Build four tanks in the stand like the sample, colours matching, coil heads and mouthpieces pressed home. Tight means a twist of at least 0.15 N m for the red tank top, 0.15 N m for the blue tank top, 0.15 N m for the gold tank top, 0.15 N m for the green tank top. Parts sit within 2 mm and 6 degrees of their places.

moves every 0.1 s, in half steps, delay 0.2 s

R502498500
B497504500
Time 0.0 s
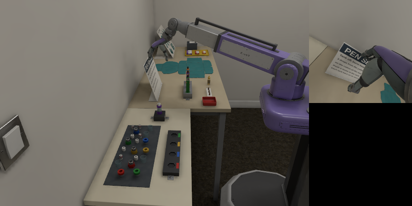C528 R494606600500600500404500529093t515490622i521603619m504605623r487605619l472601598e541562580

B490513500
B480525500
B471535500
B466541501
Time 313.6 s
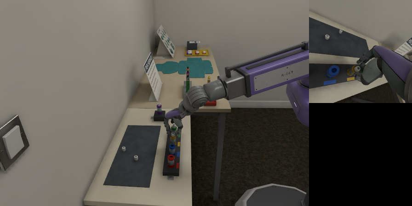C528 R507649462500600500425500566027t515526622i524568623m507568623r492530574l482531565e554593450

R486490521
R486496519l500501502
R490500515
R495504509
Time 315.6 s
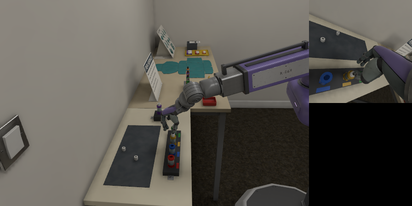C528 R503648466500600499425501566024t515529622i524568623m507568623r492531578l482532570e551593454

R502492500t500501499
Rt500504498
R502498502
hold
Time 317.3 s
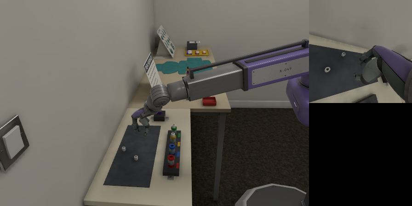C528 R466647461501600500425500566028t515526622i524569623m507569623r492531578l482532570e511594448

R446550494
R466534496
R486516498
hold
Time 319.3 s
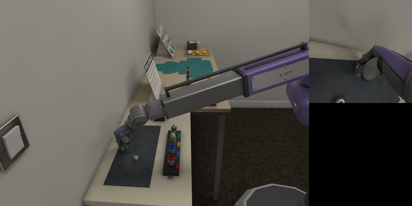C528 R450665459500600500426500567008t516537621i523561623m506559623r492531576l483531567e498609447

Rt500509497i500495499m500494498r500499496l501499496
Rm500494497r500499496l501499496
R502492500r500499496l501500496
R504482500t501510497i499494499r500499496
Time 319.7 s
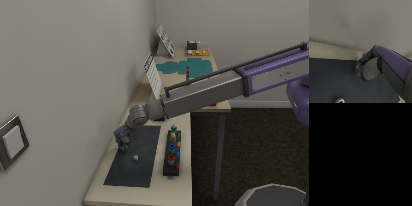C528 R450665459500600500426500567008t515537621i523561622m506559623r492530572l484530563e498609447

R519466496r500499496l500500498
R539444492500498500500m500496499r500499496l500500498
R566430485500496500500
R593426478500496500500r500500496l500501499
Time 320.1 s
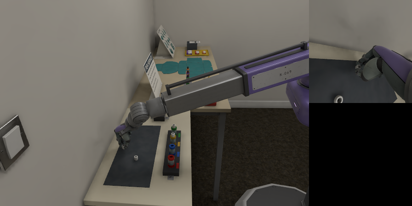C528 R452661459500600500426500567007t515537621i524561623m506558622r492528568l484530559e499606446

R614442473500494500500t501512495i498494498m500495497l500501499
R624460470500494500500t501513494i498493498m500494497
R630478468500494500500t501515494i498491498m500493497r500501498
R631490466500494500500r500501498
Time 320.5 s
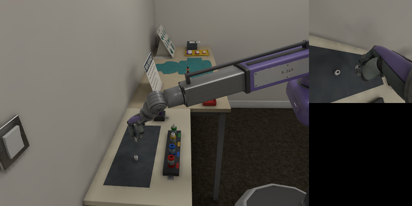C528 R473648453499600500423499564007t516538621i523561623m506558622r492528565l483531557e522594443

R622498471498494498500t501514494
R608500474
R581500481500496498500
R554500486
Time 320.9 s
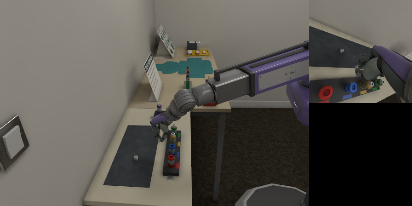C528 R494647447499600500421499561006t515537621i523560622m506557622r492529564l483531556e541592440

R529500493
R512500497
hold
R502498502
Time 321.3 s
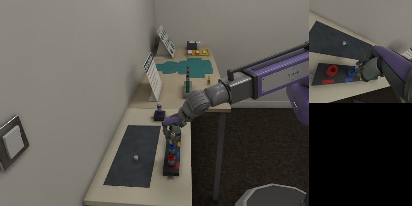C528 R504647444500600501420499560006t515537621i523560622m506557622r492529564l483531556e553592437

hold
R502498502
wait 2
R504502500500500504500
R506506501501500506500
R508508499501500508500
R506508501501500508500
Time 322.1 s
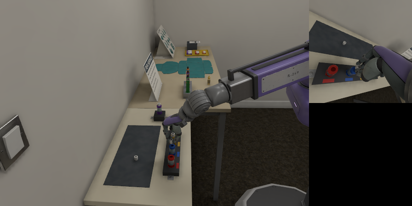C528 R504647444499600500420499560006t515537621i523560622m506557622r492529564l483531556e554593437

R504508500
R504510502
R502508502
R502506502
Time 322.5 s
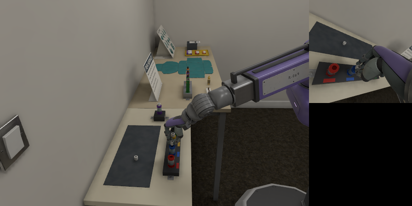C528 R505649444495600501420495560006t515537621i523560622m506557622r492529564l483531556e556595437

hold
hold
hold
R500498502499500494500t500507497i499496499m500497499
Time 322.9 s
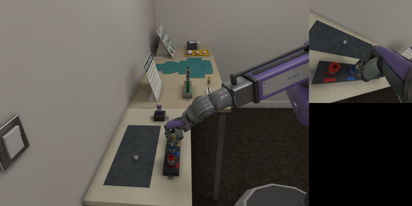C528 R505651444495600501420495560006t515537621i523560622m506557622r492529564l483531556e556596437

R500498502497500490500t500501500i499500500m500499500r500500501
R500498502497500490500t500499500i500501500m500501500r500501500
Ri500501500r500500499
Rt500500499i500501500m500501499r500500499
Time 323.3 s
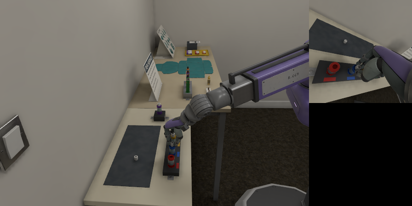C528 R505651444499600500420499560008t515536622i523561623m506558622r492529565l483531556e554595437

Rt500499500i500501500m500502500
Rt500495500i500505500m500506500r500500501
Rt500492501i500508500m500510501r499501504l500500502
R500490500i500506500r499501506l500500509
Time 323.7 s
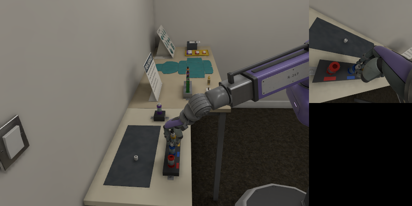C528 R505651444500600500420500560013t515534622i523564623m506561622r493529565l483531557e553595438

R500482502t500496500i500501500m500504500l499500506
R498478504m500501500r500500506l499501509
R495478509r500500506l500501506
R486484515l500501506
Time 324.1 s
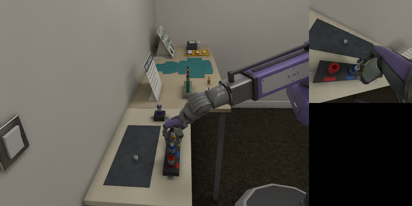C528 R505648444500600500420500560026t515527622i523568623m506568622r492530572l482531564e553593438

R482490518r499501503
R480496518l500501502
R484498514r500501501l500501502
R493502509
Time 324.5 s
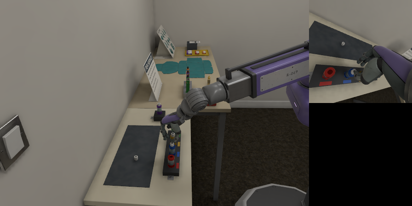C528 R502646447500600500420500560026t515527622i523568623m506568623r491531577l482532569e550591440

R500506504
R502508502
R502510500
R502510500
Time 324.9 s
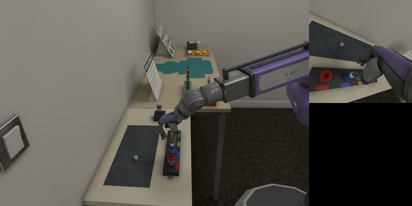C528 R500647448500600500420500560026t515527622i523568623m506568623r492531578l481532570e549592441

R502512502
R500514502
R500518502
R500520502t499497502
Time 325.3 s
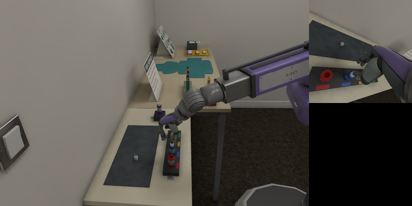C528 R501648448500600499420501560024t516529621i523568623m506568623r492531578l481532570e549593441

R500522502
R500522502t499496503
hold
R498512504t499495503
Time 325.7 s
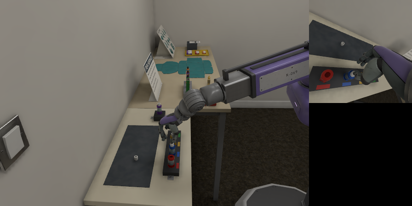C528 R501648448501600499420501560023t515530620i523568623m506568623r492531578l481532570e549593441

R498502504t499494504
R498494504t499493503
R502488502
R502488500502500502500
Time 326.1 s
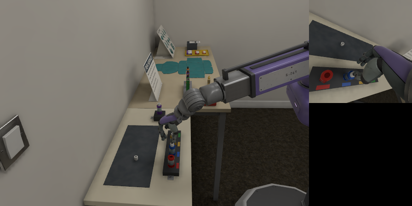C528 R500648448501600499420501560025t515528622i523568623m506568623r492531578l481532570e548593441

Rt500501499
Rt501503499
R502498502
Rt500502499
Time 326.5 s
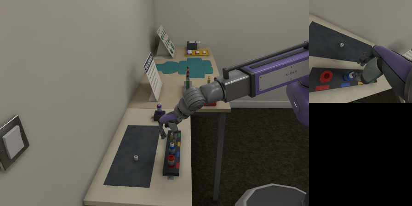C528 R500646448500600500420500560028t515525623i523568623m506568623r492531578l481532570e549591441

R496498502t500500499i500502500m500501500
R484498498
R464498494
R441500489
R415504486
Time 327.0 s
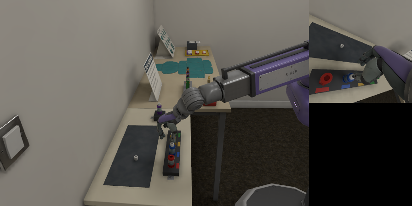C528 R498646448500600500420500560028t515526622i523570623m506569623r492531578l481532570e548591440

R391514482
R387530481
R397548482
R423554487
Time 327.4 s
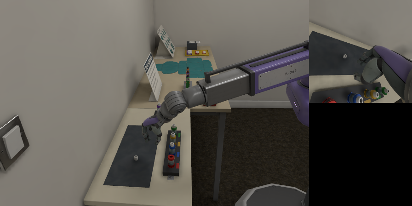C528 R480648445500600500420500560029t515526622i523570623m506569623r492531578l481532570e532593438

R449544492
R474526497
R490508501
hold
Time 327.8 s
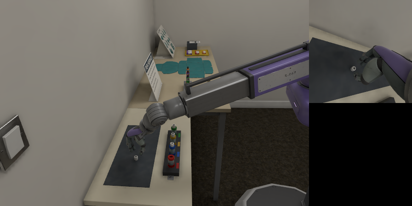C528 R466658442501600500420500560029t515526622i523570623m506569623r492531578l481532570e515601435

hold
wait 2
R502510500t500503500i500497500m500497500
R502522500t500505500i500496500m500496500
R502526502i500496500m500496500
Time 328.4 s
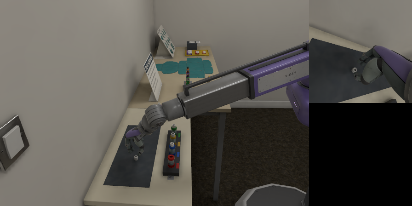C528 R465659443500600500420500560029t515526622i523570623m506569623r492531578l481532570e514603435

R502524502t500504500i500495500m500496500
R502518502t500504500i500495500m500496500
R502512502i500495499m500496500
Rt500504500i500495499m500496500
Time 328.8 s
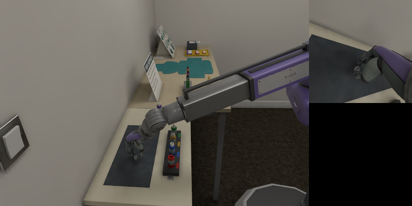C528 R465663443500600500420500560019t515531622i523565623m506565623r492531578l481532570e514607435

Rt500504500m500496500
Rt500501500i500499500m500495500
R500498500i500504501m500499500
Rt501507498i499500500m500498499r500500499l501500499
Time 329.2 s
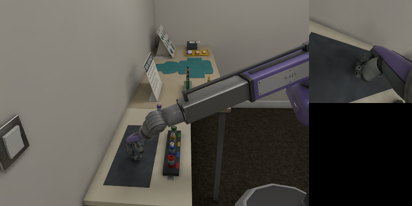C528 R465665443500600500420500560011t515534622i523560622m506560623r492531578l481532570e514609435

Rt501513495i499497499m500495497r500499496l502499496
Rt501508497i500497499m500497498
Rm500495498r500499496l502499496
Rt500507497i500496499m499494497r500499496l501499496
